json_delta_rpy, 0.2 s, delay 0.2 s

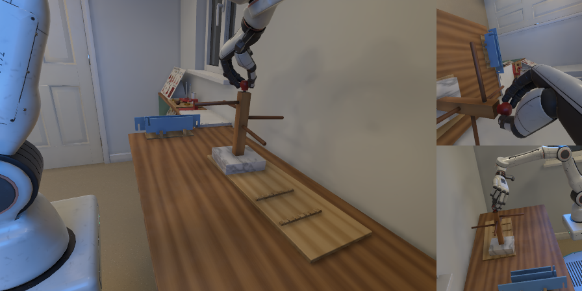R 674 216 324, 58 21 -78, -34 94 1, 27, tips 21 42 177, 34 91 178, 9 89 177, -14 61 79, -31 59 72. Base. Camera 230 -439 404, 44 81 -38, 89 -45 6

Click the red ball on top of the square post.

{"arm": {"position": {"x": -0.1, "y": 0.3, "z": -4.1}, "grip": 0.08}}
